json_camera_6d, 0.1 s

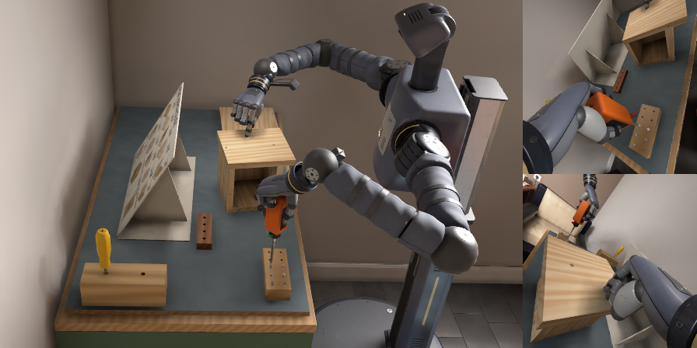R -41 -120 1804, -22 97 10, -23 5 -97, 0, tips 21 44 80, 17 48 125, 6 44 74, -10 40 66, -22 38 60. L 33 93 1443, -9 82 57, 77 42 -49, 36, tips 15 -19 124, 24 -69 125, 6 -69 126, -10 -42 56, -22 -42 51. Base. Camera 1093, 8 -83 -55
{"right": {"position": [-0.041, -0.120, 1.804], "rotation": [0.947, 0.239, -0.214, -0.231, 0.046, -0.972], "gripper": 0.000, "thumb": [0.021, 0.044, 0.080], "index": [0.017, 0.048, 0.125], "middle": [0.006, 0.044, 0.074], "ring": [-0.010, 0.040, 0.066], "little": [-0.022, 0.038, 0.060]}, "left": {"position": [0.033, 0.093, 1.443], "rotation": [0.637, -0.391, 0.664, 0.766, 0.419, -0.488], "gripper": 0.036, "thumb": [0.015, -0.019, 0.124], "index": [0.024, -0.069, 0.125], "middle": [0.006, -0.069, 0.126], "ring": [-0.010, -0.042, 0.056], "little": [-0.022, -0.042, 0.051]}, "base": [0.000, 0.000, 0.000]}

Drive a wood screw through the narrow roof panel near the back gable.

{"right": {"position": [-0.044, -0.110, 1.808], "rotation": [0.948, 0.235, -0.215, -0.235, 0.058, -0.970], "gripper": 0.000, "thumb": [0.021, 0.044, 0.080], "index": [0.013, 0.050, 0.125], "middle": [0.006, 0.044, 0.075], "ring": [-0.010, 0.041, 0.066], "little": [-0.022, 0.038, 0.060]}, "left": {"position": [0.031, 0.099, 1.447], "rotation": [0.637, -0.393, 0.663, 0.766, 0.417, -0.489], "gripper": 0.021, "thumb": [0.018, -0.053, 0.113], "index": [0.022, -0.052, 0.120], "middle": [0.005, -0.050, 0.118], "ring": [-0.010, -0.042, 0.057], "little": [-0.021, -0.042, 0.051]}, "base": [0.000, 0.000, 0.000]}
